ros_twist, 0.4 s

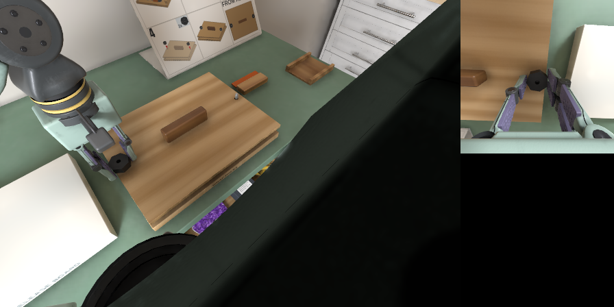R 517 -28 75, 0 0 -100, -5 100 0, 38. Base. Head -41 56. Camera 209 -47 419, 42 -37 -83, -66 -75 0

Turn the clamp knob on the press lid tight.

twist: {linear: {x: -0.001, y: 0.000, z: -0.001}, angular: {x: 0.00, y: 0.00, z: -2.04}}
gripper: {position: 0.029}
cmd_vel: {linear: {x: 0.000, y: 0.000}, angular: {z: 0.000}}
head: {pan: 0.00, tilt: 0.00}
